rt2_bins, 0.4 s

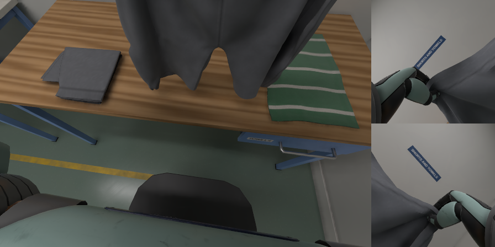R 471 -149 1301, 64 0 -77, 77 0 64, 0, tips 12 38 102, 14 51 105, 4 50 105. L 473 153 1302, 64 0 -77, -77 0 -64, 0, tips 13 -37 102, 15 -50 105, 4 -48 104. Base. Head 8 55. Camera 150 9 1302, 41 8 -91, 14 -99 -3

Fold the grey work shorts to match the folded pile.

0 129 129 128 128 128 128 255 128 128 128 128 128 128 128 128 128 129 129 128 128 128 128 255 128 128 128 128 128 128 128 128 128 128 128 128 128 128
